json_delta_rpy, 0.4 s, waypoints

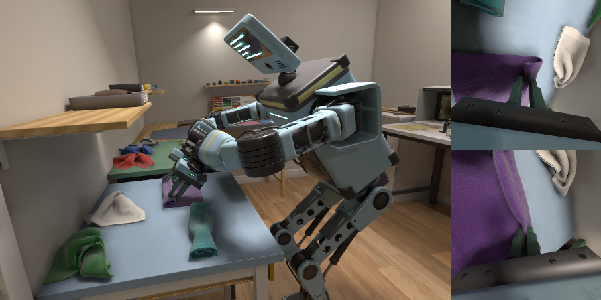R 615 -76 789, 63 22 -75, 77 0 64, 7. L 599 75 788, 64 -10 -76, 77 0 64, 15. Base. Camera 566 949 1162, -17 -95 -25, -98 19 -5

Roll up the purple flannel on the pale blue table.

{"right": {"position": {"x": -1.7, "y": 0.2, "z": 1.4}, "rotation": {"roll": 0.0, "pitch": 5.5, "yaw": 0.0}, "grip": 0.19}, "left": {"position": {"x": -1.7, "y": 1.8, "z": 0.7}, "rotation": {"roll": 0.0, "pitch": 5.8, "yaw": 0.0}, "grip": 0.18}, "base": {"forward": 0.0, "left": -0.1, "turn_left": 0.0}}
